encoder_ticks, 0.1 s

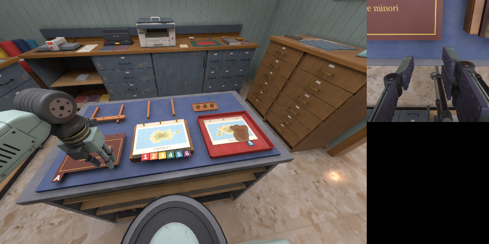R joints -109 103 69 127 66 98 -23, 484 231 946, -1 -1 -100, 0 -100 1, 38. Torso joints 617. Base. Camera 236 -13 1349, 70 -11 -71, -16 -99 0
809,3223,2838,3497,2800,3160,1790,38,617,0,0,2048

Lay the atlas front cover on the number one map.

782,3224,2866,3427,2830,3166,1893,38,617,0,0,2048
